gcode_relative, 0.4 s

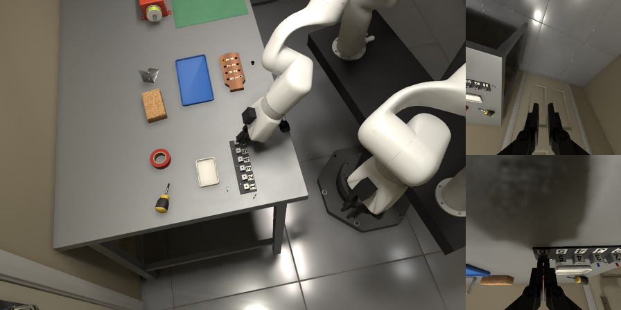R 597 -50 45, 55 -12 -83, 22 97 1, 2. L 461 303 184, 42 7 -91, -18 98 0, 13. Camera 759 497 1042, -10 -45 -89, -93 36 -8

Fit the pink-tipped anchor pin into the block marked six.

T1 G91 G1 X0.6 Y-0.3 Z-2.2 A0.0 B0.0 C0.0 S0.0
